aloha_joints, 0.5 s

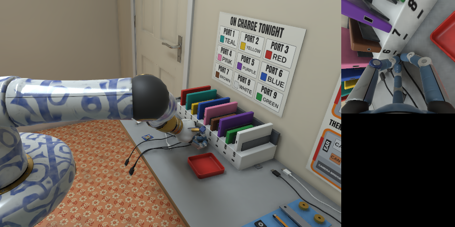R joints 26 84 54 97 22 -54 112, 709 110 812, 81 1 -58, -58 -2 -81, 7, tips 0 -4 145, 13 7 146, -13 7 146. Torso joints 576. Base. Camera 198 -558 1367, 42 77 -47, 89 -46 4
[0.462, 1.471, 0.943, 1.700, 0.388, -0.935, 1.949, 0.05, 0.000, -0.004, 0.145, 0.013, 0.007, 0.146, -0.013, 0.007, 0.146, 0.576, 0.000, 0.000, 0.000]

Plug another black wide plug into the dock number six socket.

[0.462, 1.477, 0.941, 1.693, 0.364, -0.932, 1.953, 0.00, 0.000, -0.001, 0.143, -0.006, 0.003, 0.136, 0.005, 0.003, 0.137, 0.576, 0.000, 0.000, 0.000]
